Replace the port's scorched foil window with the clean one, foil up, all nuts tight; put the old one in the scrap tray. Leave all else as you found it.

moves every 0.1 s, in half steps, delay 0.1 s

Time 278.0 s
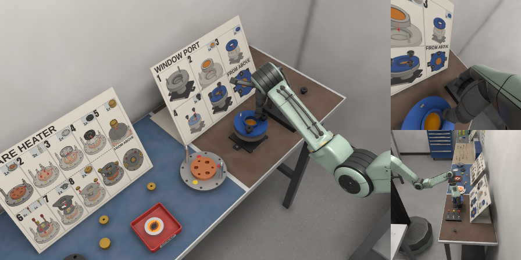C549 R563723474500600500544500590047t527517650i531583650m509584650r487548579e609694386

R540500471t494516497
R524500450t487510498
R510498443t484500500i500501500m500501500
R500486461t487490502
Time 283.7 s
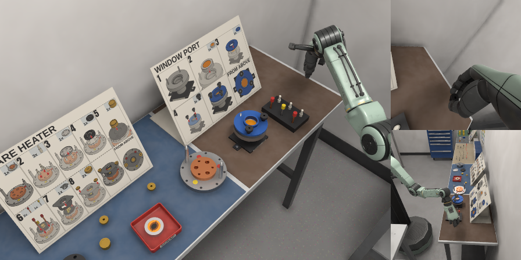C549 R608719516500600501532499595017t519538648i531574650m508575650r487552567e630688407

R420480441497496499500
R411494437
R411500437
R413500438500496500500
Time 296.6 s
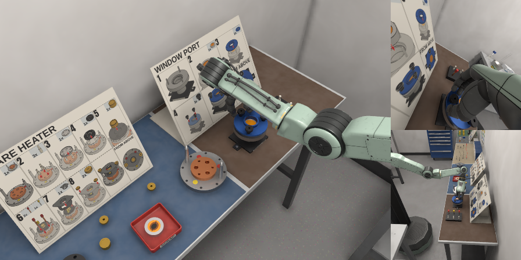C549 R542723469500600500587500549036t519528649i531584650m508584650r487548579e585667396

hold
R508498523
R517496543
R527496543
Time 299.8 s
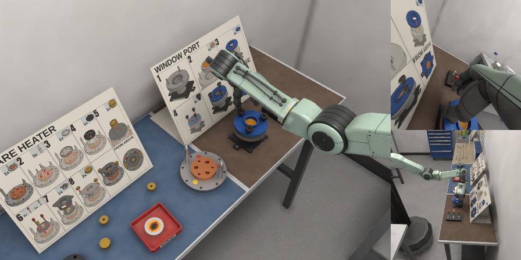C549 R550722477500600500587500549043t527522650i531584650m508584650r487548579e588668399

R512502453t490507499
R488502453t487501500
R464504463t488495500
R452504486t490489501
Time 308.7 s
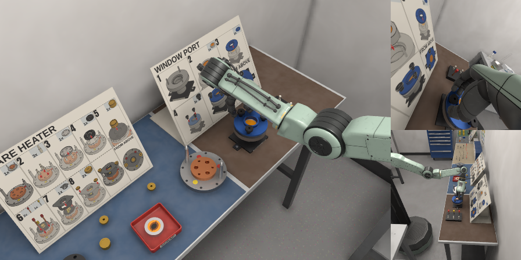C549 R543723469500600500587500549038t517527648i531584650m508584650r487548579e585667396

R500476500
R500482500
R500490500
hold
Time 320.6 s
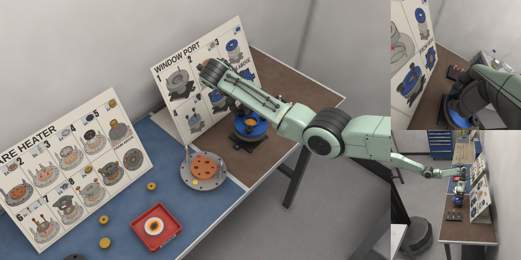C549 R542724469500600501588500548014t521538648i531570650m504573649r487551567e584667396

R502500495500494500500t501500500m500501500
R503500497499494498500t500499500i500501500m500502500
R503500497499490498500t500495499i499506499m500507500r500499502
R501500497500472500500t499493500i499509499m501511500r500498506
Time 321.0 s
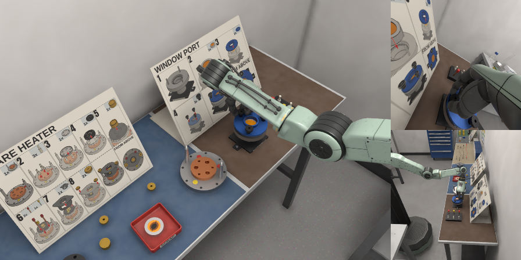C549 R542724469500600500585500552017t521536648i531572650m504574649r487551567e585669395

R501500497500454500500t499495500i500509499m502511500r500499506
R501500497500444500500t499498501i500504501m503503501r500499507
R500500500500436500500t499501501m503498501r500499506
R500500500500428500500i500499501r500499505
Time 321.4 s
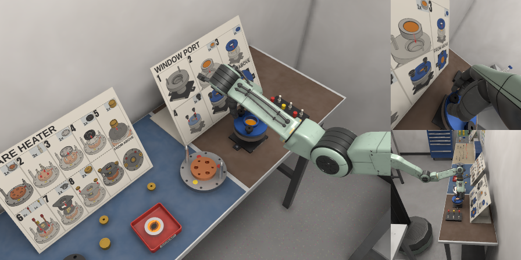C549 R542724469500600500565500576034t520530648i530582649m506585649r487550574e592680389

R502500499500424500500m501497500r500499503
R503500501501424502500t500502500r500500502
R501500502501446502500t500505500i500496500m500496500
Rt500508500i500492500m500493500
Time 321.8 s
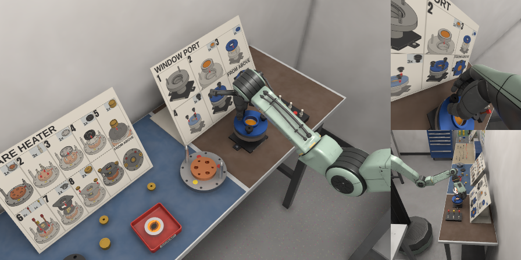C549 R542724469500600500515500599030t520532649i530581650m508581650r487548579e603692384

R497502499500500500500t500510500i500490500m500490500
R499502498500506500500t500500499i500494500m500494500
R500502500500506500500t500504499m500497499
R500502500498506501500t502523492i499490496m499489494r500500498
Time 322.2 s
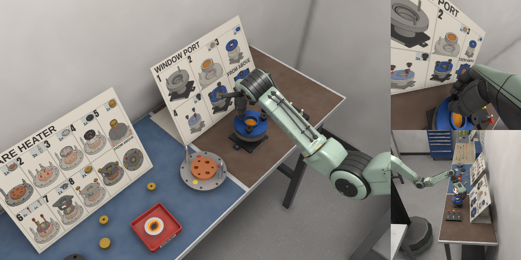C549 R542723469500600500507500600018t519536650i531573651m509575651r487549580e605694383

R500502500498518501500t505540484i497482493m498482491r500500496
R500500500500534500500t507548476i496478490m498477488
R500500500502548499500t506543480i496481492m499480490r500500496
R501500502500558500500t507536486i497484494m500483492r500500497
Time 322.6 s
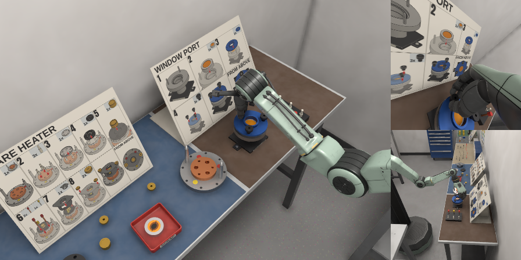C549 R542724469500600500517500599015t518539649i531572650m507573650r487549577e602692384

R503498501500562500500t510539483i497483493m501480490r500500497
R504498500499560498500t513543480i497481492m500477489r500501497
R502500499499556498500t514545477i497480491m499475487r500501497
R502500499500554500500t515546477r500501497
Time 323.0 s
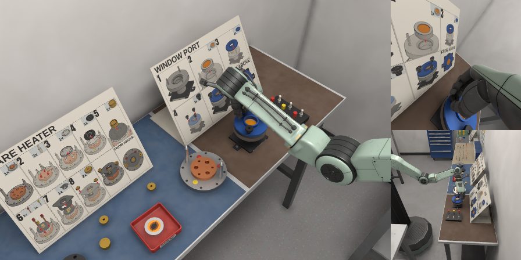C549 R542724469500600500557500582014t513539648i530570649m509575650r487549573e593682389

R502498499500552500500r500501497
R502498499498550501500t518544478r500501497
R502498499498534501500t519543479i494482492
Rt520542479r500501499
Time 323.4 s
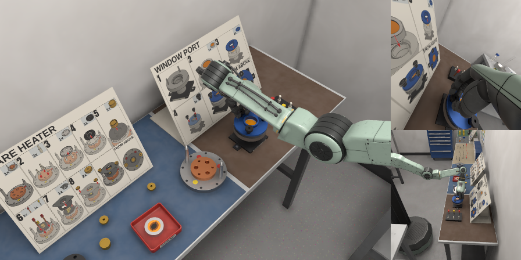C549 R542724469500600501587500550011t511541647i533569649m509575650r487551569e585668395

Rt521542480
hold
R502498499500500500500t520541480i495482492m497476488
hold
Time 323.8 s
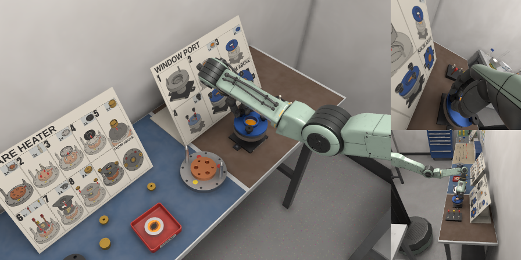C549 R542724469500600500589500545013t513540648i533569649m509575650r487551568e583665396

hold
Rt510540481m502478489
Rt491522489i496487494m503481491
Rt490518491i496484493
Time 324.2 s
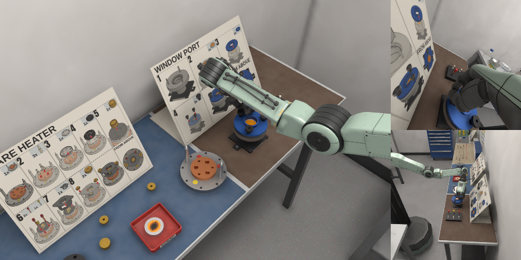C549 R543724470501600501589499545000t535561640i531567648m506568648r487551568e584665397

R490496491t490518490
R490496491i497483494m498483492
Rt492512492i498486495m498486493r500500501
Rt489494500i500498499m499497497r500498505
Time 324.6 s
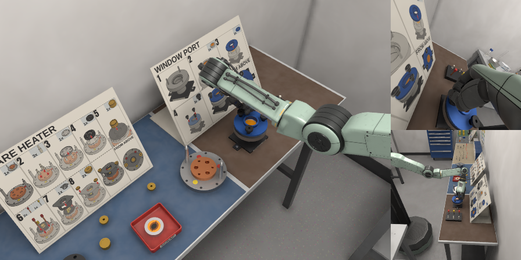C549 R544724470501600501590499544000t536561641i528569649m509568648r487551568e584665397

Rt486472506i502513502m500511501r500500508
Rt488464507i502518502m500516501r500498510
R491498491t486461509m500515502r500498508
R498508490t484465506i501506500m500508501r500498504
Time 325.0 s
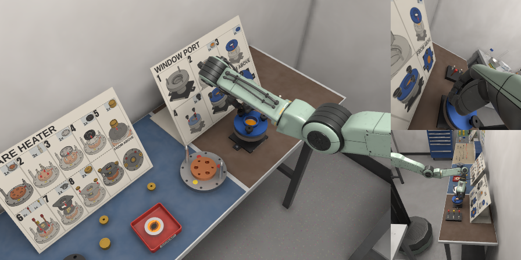C549 R543723470500600501590499544009t532550642i529580651m508577649r487550576e583664397

Rt492491502m500501501
Rt498503500m500499500
R503496503t502508500i500499500
R503486501498498501500t502506500
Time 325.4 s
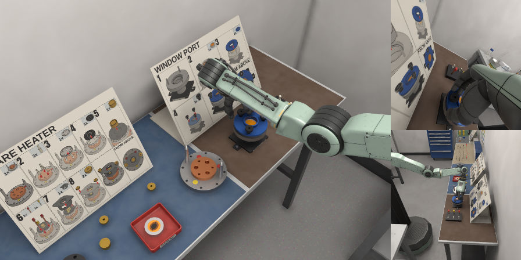C549 R542724469500600500589499545044t518521648i530586651m508584650r487548580e583665396

R499484498498490501500t501504500
R499488498500480500500i500499499
R499492498500472500500t500502501
R500492500500470500500
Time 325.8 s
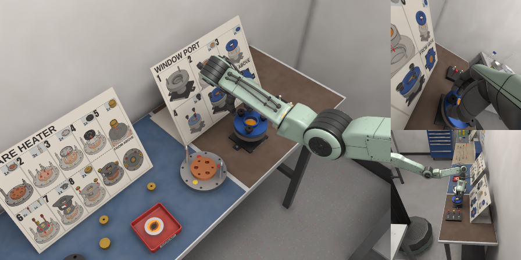C549 R542721469500600500585500552037t519528648i530584651m508584650r487548580e585669395

R500494500500470500500
R499494498502470499500
R500492500502470499500
R500492500500472500500
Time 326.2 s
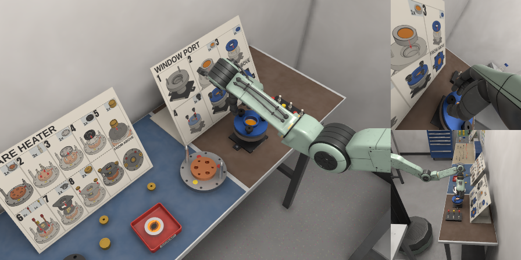C549 R542720469500600500571500570036t520529649i530584650m508584650r487548580e590677391

R500494500500472500500
R502494499500470500500
R503494497501470502500
R502494495501472502500
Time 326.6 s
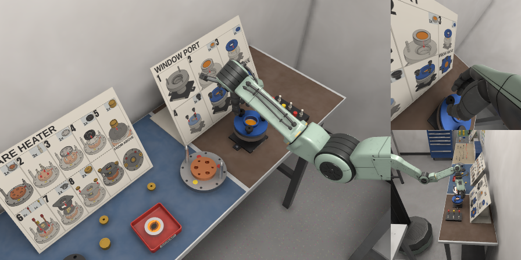C549 R542718469501600500553500585036t520529649i530584650m508584650r487548580e594683388

R502496495500472500500
R502498495500470500500
R501498493500470500500
R503500492500472500500
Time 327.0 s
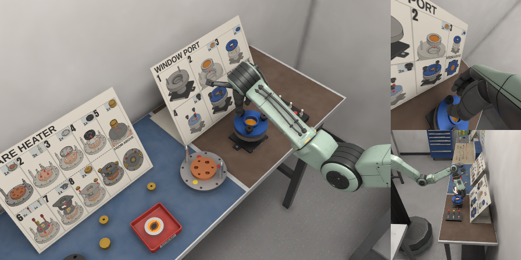C549 R543717468500600500536500593036t520529649i530584650m508584650r487548580e599689385

R501500493500472500500
R502498495500470500500
R504498494498470501500
R501500493499470503500
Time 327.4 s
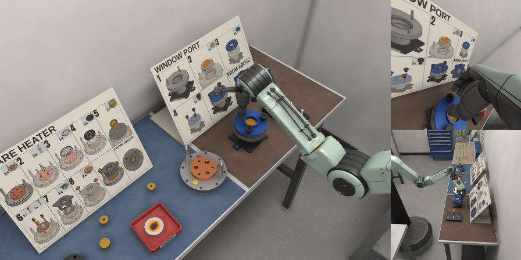C549 R543717466501600500511500599036t520529649i530584650m508584650r487548580e604693383

R501500493500472500500
R503500492500472500500
R503500492500470500500
R504500494500470500500
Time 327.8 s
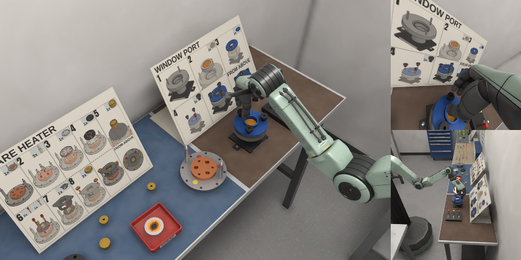C549 R544716464500600500489500599036t520529649i530584650m508584650r487548580e608696382

R502498495499470503500
R501500493499470503500
R501502493500472500500
R501500493500472500500
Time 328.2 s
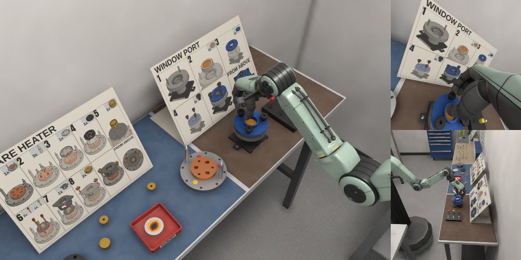C549 R544717463500600500466500594036t520529649i530584650m508584650r487548580e612698381

R501500493500470500500
R504500494500470500500
R504500494498472501500
R503500492498472501500
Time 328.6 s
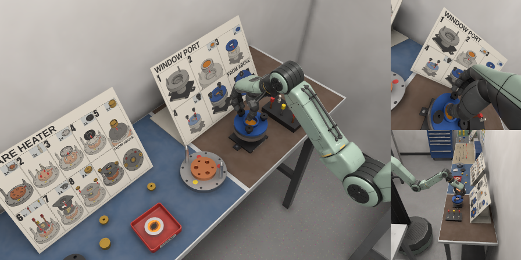C549 R544716461500600501446500584036t520529649i530584650m508584650r487548580e615700382

R503500492500470500500
R501500493500470500500
R502500495498472501500
R502500495498472501500
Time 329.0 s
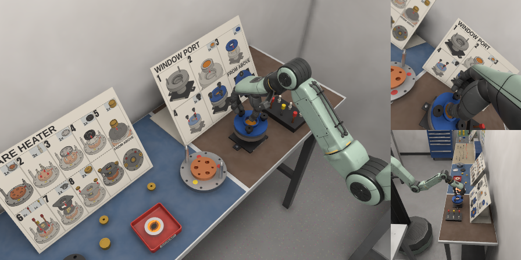C549 R545717460500600501430500571036t520529649i530584650m508584650r487548580e618700383

R501500493500470500500
R504500494500470500500
R504500494498472501500
R501498493498472501500
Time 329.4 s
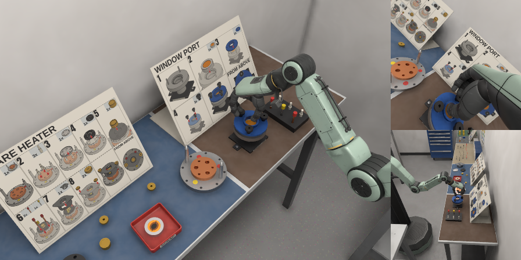C549 R545717458500600501414500552036t520529649i530584650m508584650r487548580e619699385

R501498493500470500500
R501500493500470500500
R503500492498470501500
R504500494498472501500
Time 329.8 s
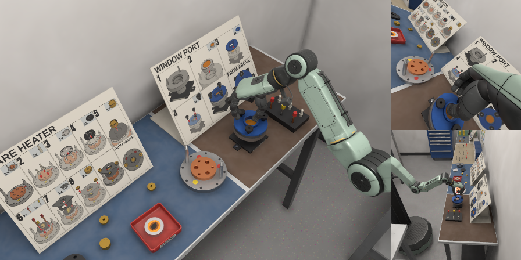C549 R546716457500600501405500531036t520529649i530584650m508584650r487548580e619698388

R503500497500478500500
hold
hold
R499500498
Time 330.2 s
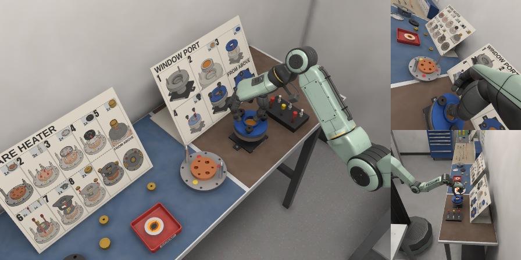C549 R546717456500600500401500516036t520529649i530584650m508584650r487548580e619696391

hold
R501500497500492500500
R502500495500480500500
R502500495500474500500
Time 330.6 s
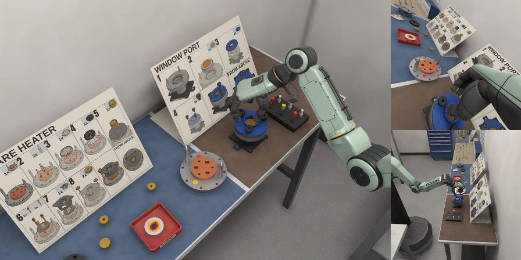C549 R546717455500600500401500513036t520529649i530584650m508584650r487548580e619696391

R502502495500472500500
R502500495500470500500
R501500493498470501500
R501500493497470499500
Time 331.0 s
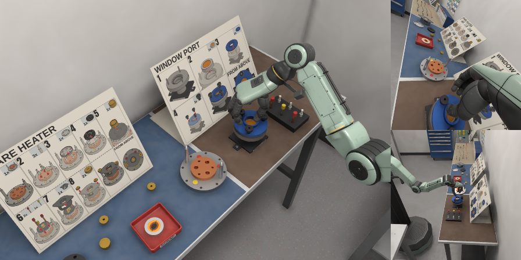C549 R546717454500600501400500492036t520529649i530584650m508584650r487548580e618694394

R502500495499470498500
R502502495500472500500
R503502492500472500500
R503502492500470500500
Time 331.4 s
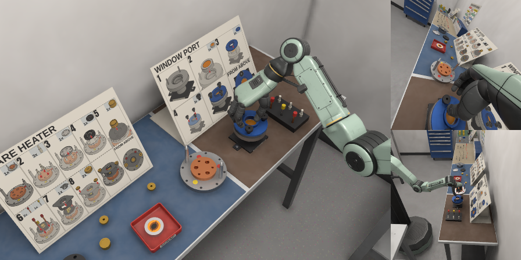C549 R547717453500600500405500470036t520529649i530584650m508584650r487548580e617690398

R501502493500470500500
R500502496500472500500
R500504496498472501500
R500506496498470501500
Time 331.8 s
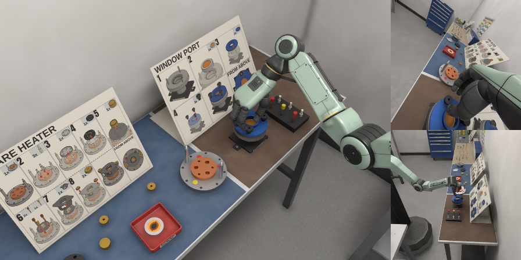C549 R547718451500600501414500449036t520529649i530584650m508584650r487548580e614687402

R502506495499470498500
R501506497501474497500
R500508500500476500500
R500512500500484500500
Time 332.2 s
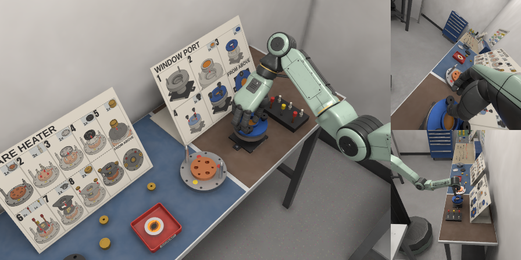C549 R547719450500600500427500431036t520529649i530584650m508584650r487548580e611682405

R500518500500492500500
R500518500
R500510500
hold
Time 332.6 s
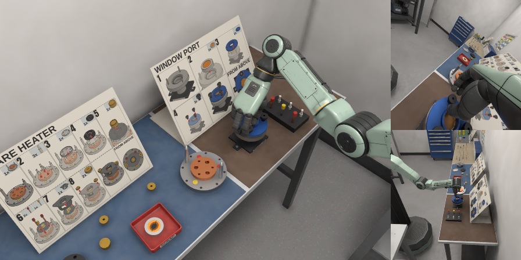C549 R547722450500600500433500426036t520529649i530584650m508584650r487548580e610680406

hold
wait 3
R502502499t500502500i500499500m500498500
R504504498t500504499m500499500
R504502498500502500500t501511497i500495499m500495498r500500498
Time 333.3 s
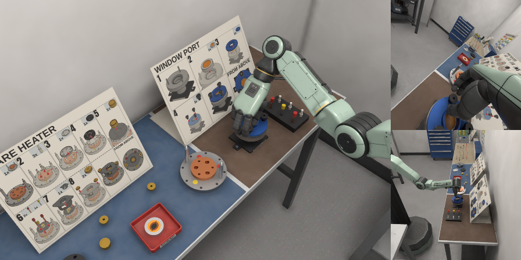C549 R548723450500600500433500426034t519530649i530584650m508583650r487548580e610681406

R502502499500504500500t502520495i499491498m500491497r500500496
R500500500500506500500t502523493i499488497m499489496
R498500501500506500500i499492498r500500496
R497498499500504500500t502519494i500493498m500493498r500500497
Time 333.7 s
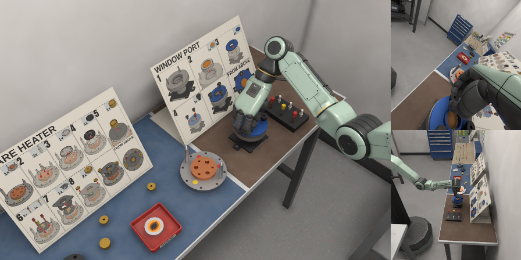C549 R548724451500600500430500428017t520540647i530576648m508576647r487548576e611682405

R497498497500510500500r500500497
R497500497500538500500t502519494i499492498m500493498r500501497
R497500497500568500500t502520494m499492498r500501497
R497498497501582502500t502520493r500501497
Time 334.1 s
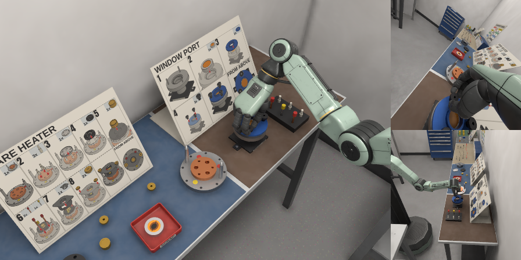C549 R548723451501600500417501444016t520540647i530575648m508575648r487549572e613685403

R497500499501586502500i499492498r500501497
R496500500501586502500m500493497
R496500500500584500500r500501498
R496500500500582500500
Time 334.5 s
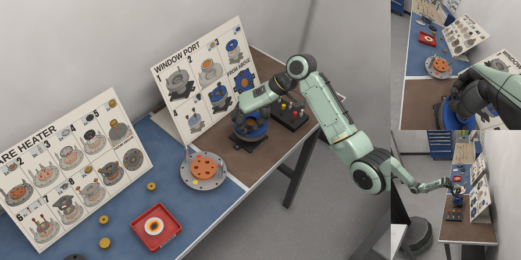C549 R548723450500600500400500497016t520540647i530575649m507574648r487550569e621698389

R496500500503580501500
R496500502503578501500
R496500502502576499500
R495500502502576499500
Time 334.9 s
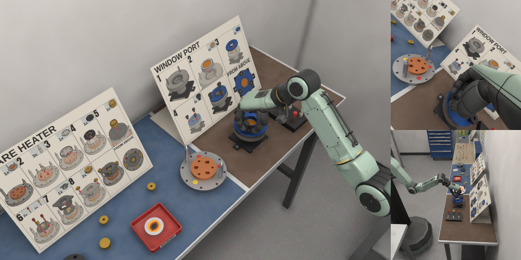C549 R548723450500600499416500554016t520540647i531575649m508575648r487551567e624704377

R497500503502576499500
R497500503502576499500
R497500503502578499500
R498500505502580499500
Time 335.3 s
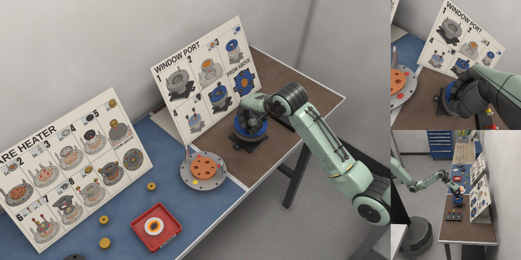C549 R548723450500600499458501591016t519539647i531575649m508575648r487551567e620705372

R500498504502572499500
R500498504502544499500
Rt506521493r500501500
hold
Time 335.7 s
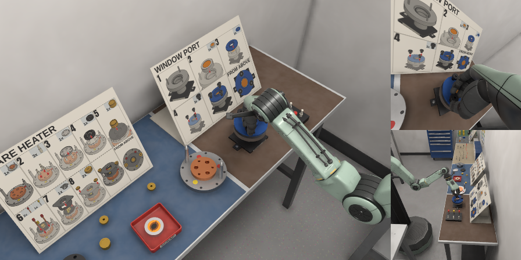C549 R548723449500600500505500600016t516540647i531574648m507575648r487551567e613703371

hold
R501500502500500500500
Rt508521493
R501500502
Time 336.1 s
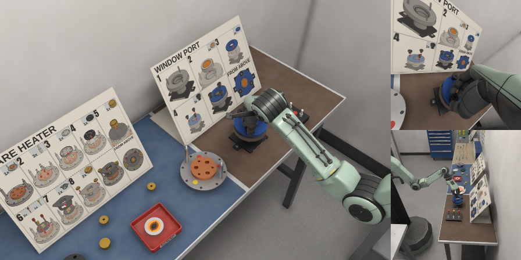C549 R548723449500600500505500600016t517540647i531574649m507575648r487552567e613703371

hold
R500500500500500500500
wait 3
R500500504500500500500t507518494
R501500508500496500500t503508498i499497499m500497499
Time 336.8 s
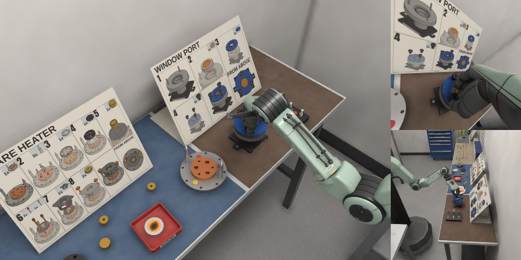C549 R548723449500600500505500600016t518540647i531575649m507575648r487552567e613703371

R501500506500494500500t500501500i500501500m500501500
R501500506500496500500t500500499
R500500504500494500500t500500499i500501500m500501500
R499500503500488500500i500502500m500502500
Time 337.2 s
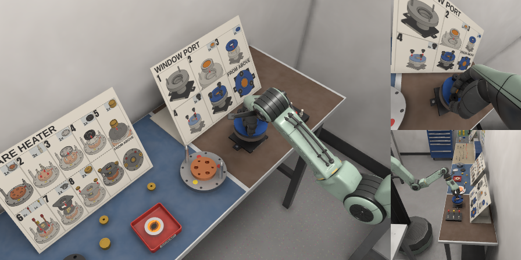C549 R548723450500600500501500600020t518537648i531576649m507576648r487552567e613703371

R501500502500464500500t501501500i500503500m500503500
R501500502500438500500t501500500
R503500501500426500500i500501500m500501500
R503500501501424502500
